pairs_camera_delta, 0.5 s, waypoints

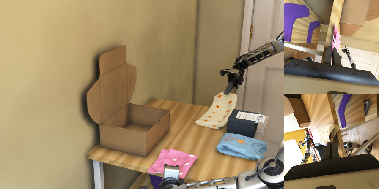R 431 -7 1735, -48 77 -41, 30 58 75, 3. L 91 270 1156, 5 -9 99, 11 -99 -10, 4. Base. Camera 652, 0 -94 -34

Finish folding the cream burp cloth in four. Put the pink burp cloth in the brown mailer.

R: position x=-6 y=-93 z=+10 rotation rx=+22.7 ry=-1.2 rz=-13.5 grip=-3 | L: position x=+0 y=+3 z=+0 rotation rx=-0.5 ry=-0.1 rz=-0.1 grip=-4 | base forward=+0 left=+0 turn_left=+0.0
